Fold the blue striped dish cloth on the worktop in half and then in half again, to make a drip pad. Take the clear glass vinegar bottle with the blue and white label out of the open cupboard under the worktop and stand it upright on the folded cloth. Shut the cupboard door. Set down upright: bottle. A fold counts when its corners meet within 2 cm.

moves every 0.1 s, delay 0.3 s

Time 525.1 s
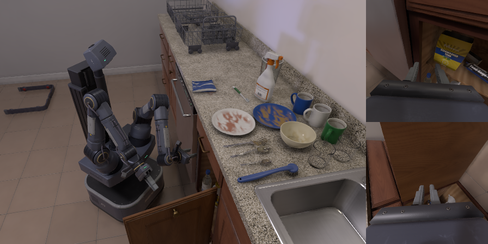C538 R464758438563552442461586534014e390665501 L515771510566539564570500428042e466693527

L522546488500498500500
L521545487499498501500
L518545494499497501500
L514543504499496501500e515539494
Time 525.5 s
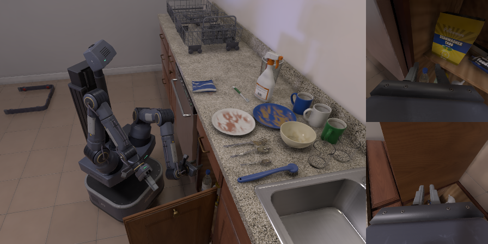C538 R464758438563552442461586534014e390665501 L525794505563538568573500432042e472711517

L510542512499494500500e515537498
L508541517499493500500
L506540519499492500500
L506538520500492500500
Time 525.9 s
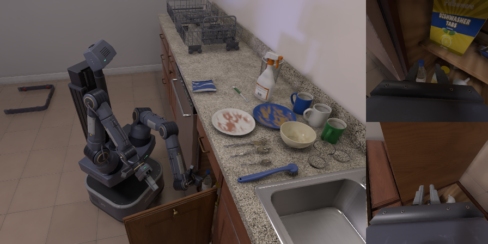C538 R464758438563552442461586534014e390665501 L531810507558540571578500437042e478728513

L505532517500494500500
L503523511499496500500
L502512506
hold
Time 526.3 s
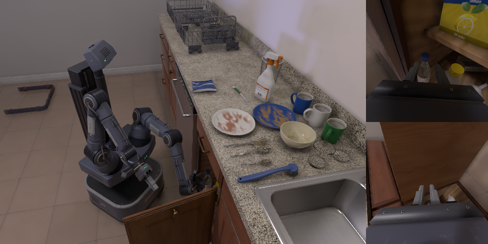C538 R464758438563552442461586534014e390666501 L533826514550540577584500446042e482742514

L500500500500500500500
hold
hold
hold
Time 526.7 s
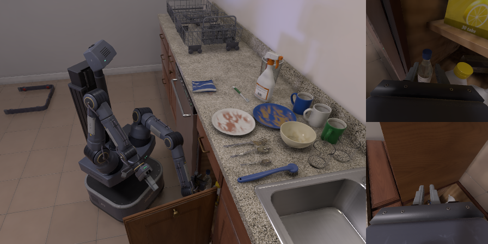C538 R464758438563551442461586534014e390666501 L534830516548540578585500447042e483745514

hold
L500499500
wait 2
L504501508
L509504517
L511505521
L511504521
